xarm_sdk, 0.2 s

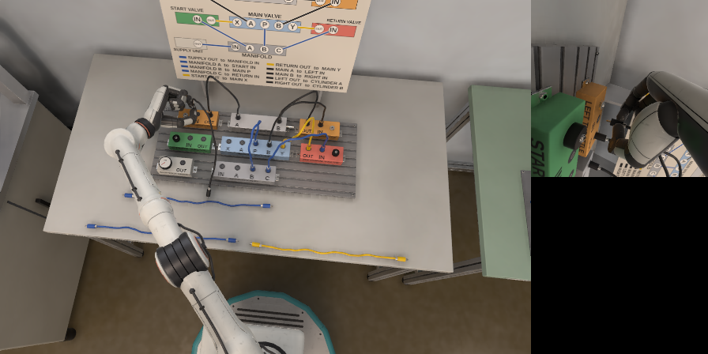R 841 300 88, 34 -83 -43, 93 38 1, 0, tips 25 53 154, 26 80 156, 9 65 89, -14 62 79, -31 60 72. Base. Camera 231 6 1230, 32 3 -95, 10 -100 0
arm.set_servo_cartesian([841.0, 299.7, 87.6, 178.7, 64.4, 111.0])
arm.set_gripper_position(0)
arm.move_thumb(25.0, 52.6, 154.2)
arm.move_index(26.2, 79.9, 156.2)
arm.move_middle(9.4, 64.5, 88.7)
arm.move_ring(-14.3, 61.7, 79.5)
arm.move_little(-31.5, 59.5, 71.7)
base.move(0.0, 0.0, 0.0)

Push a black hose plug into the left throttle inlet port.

arm.set_servo_cartesian([842.3, 295.9, 80.2, 177.7, 62.5, 110.2])
arm.set_gripper_position(1)
arm.move_thumb(26.7, 62.8, 149.2)
arm.move_index(28.0, 69.8, 150.7)
arm.move_middle(9.4, 64.5, 88.8)
arm.move_ring(-14.4, 61.9, 79.5)
arm.move_little(-30.8, 59.4, 71.4)
